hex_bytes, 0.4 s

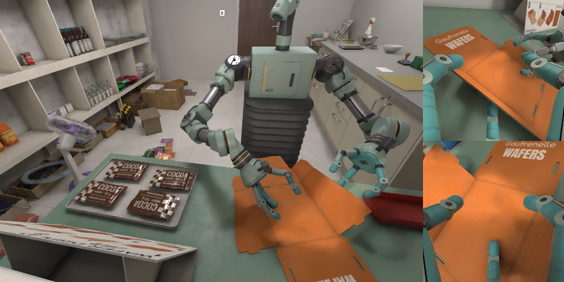R 189 471 368, 65 54 -54, -72 66 -22, 89, tips 0 -53 146, 46 26 147, -45 27 147. L 359 415 383, -75 35 -56, -61 -69 38, 92, tips 0 54 147, 46 -26 146, -48 -30 146. Base. Camera 527, -2 56 83, 100 3 0

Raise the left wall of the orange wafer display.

800800800800800800424800800800800800800800800800756966AA9800800800606800800800800800800811815802800800800
